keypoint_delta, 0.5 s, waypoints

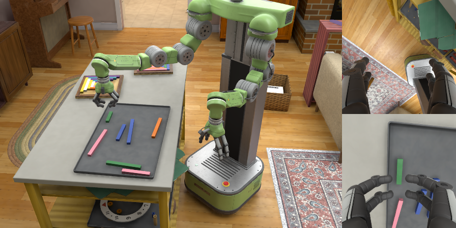R -354 963 1481, 0 100 0, 100 0 -2, 24, tips 18 -20 131, 18 20 131, -18 20 130, -18 -20 130. L 180 1015 1190, 0 100 0, -55 1 84, 126, tips 18 74 147, 18 -74 147, -18 -74 147, -18 74 147. Base. Camera 1848, -1 57 82, 100 2 0

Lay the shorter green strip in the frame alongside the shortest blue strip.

R501574500503500505502499498t500500500i500500500m500500500r500500500 L500500500 B500500500
